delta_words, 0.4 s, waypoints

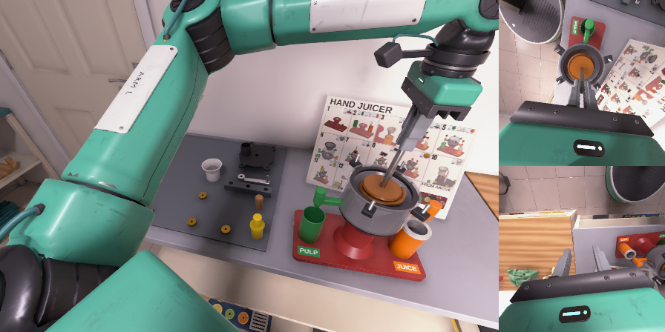R 603 204 81, 0 100 0, -99 0 11, 43. L 278 225 333, 0 100 1, 18 -1 98, 8. Base. Head 36 40. Camera 565, 0 64 76, 100 0 0

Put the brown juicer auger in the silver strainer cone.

R right 0 L down 3 open 40 B500500500 E500500
